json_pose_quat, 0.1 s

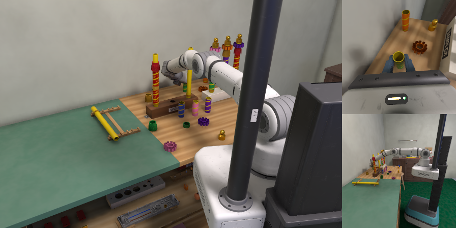R 909 97 837, 60 -51 -62, -65 -76 0, 28. Base. Camera -639 410 1547, 85 -13 -50, -14 -99 1
{"arm": {"position": [0.909, 0.097, 0.837], "rotation": [0.150, 0.843, -0.310, 0.412], "gripper": 0.028}, "base": [0.000, 0.000, 0.000]}

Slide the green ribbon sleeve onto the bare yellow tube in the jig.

{"arm": {"position": [0.907, 0.100, 0.862], "rotation": [0.148, 0.843, -0.316, 0.409], "gripper": 0.023}}
